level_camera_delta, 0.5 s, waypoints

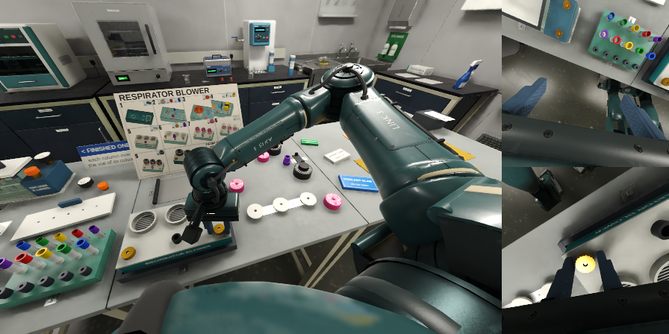R -82 404 219, 0 100 0, -100 0 -1, 34. L -531 213 41, 0 100 0, 90 0 43, 110. Base. Head -26 41. Camera 478, 0 66 75, 100 0 0

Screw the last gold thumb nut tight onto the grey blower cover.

R500500500500496500485 L500500500 E500500
